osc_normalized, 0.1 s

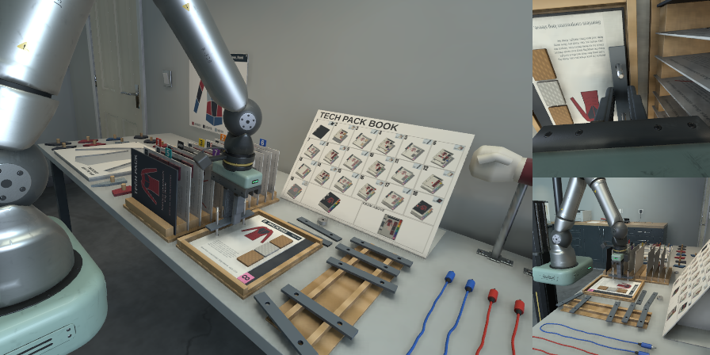R 412 -49 47, 0 8 -100, -1 100 8, 19. Camera 12 -493 349, 71 62 -33, 68 -73 8

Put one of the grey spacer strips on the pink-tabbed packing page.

[0.001, 0.000, -0.022, 0.000, 0.000, 0.000, 1.00]
